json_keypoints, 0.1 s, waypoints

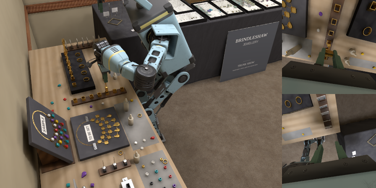R 350 -310 279, 1 1 -100, 15 -99 -1, 40. L 395 293 133, -1 0 -100, 16 -99 0, 24. Base. Camera 439 1396 1033, -17 -71 -68, -98 21 2
{"right": {"points": [349.3, -311.3, 398.6, 346.0, -280.5, 278.9, 354.9, -339.4, 278.3]}, "left": {"points": [396.0, 293.0, 252.9, 398.6, 271.6, 132.9, 391.8, 314.7, 133.0]}, "base": [0.0, 0.0, 0.000]}

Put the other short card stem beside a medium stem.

{"right": {"points": [348.6, -310.5, 399.3, 346.0, -280.0, 279.5, 354.9, -339.0, 279.1]}, "left": {"points": [404.1, 291.6, 269.6, 405.1, 281.8, 149.6, 401.7, 301.8, 149.6]}, "base": [-0.1, 0.2, 0.000]}
